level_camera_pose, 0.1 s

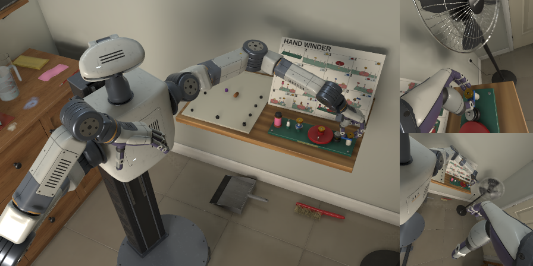R -219 728 678, -1 100 0, 83 0 56, 96, tips 15 -12 123, 21 106 124, 4 106 125, -13 107 122, -28 104 102. L 482 1119 1084, 0 100 0, -100 0 1, 31, tips 15 -24 124, 24 -70 126, 6 -70 126, -10 -40 66, -22 -39 59. Base. Camera 1186, -6 70 71, 100 9 0
R445682420499600500583500556096t500500500i500500500m500500500r500500500l500500500 L621780521500600500400500501031t500500500i500500500m500500500r500500500l500500500 B500500500

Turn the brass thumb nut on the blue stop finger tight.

L621780521500600500411500454031m499500499r500500499
